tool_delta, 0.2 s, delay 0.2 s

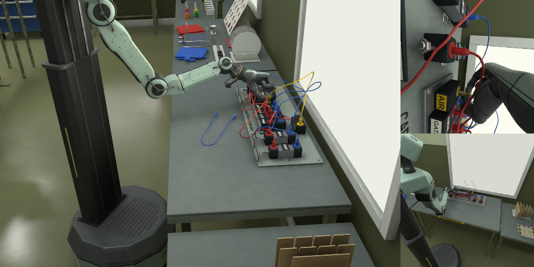R 295 827 1699, 44 56 -71, 87 -7 48, 0, tips 22 43 129, 26 67 131, 8 54 75, -13 52 67. Base. Camera 906, -2 51 86, 100 4 0

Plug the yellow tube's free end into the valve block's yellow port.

R505500496500500500501t501508496i501492495m500500500r500500500 B500500500
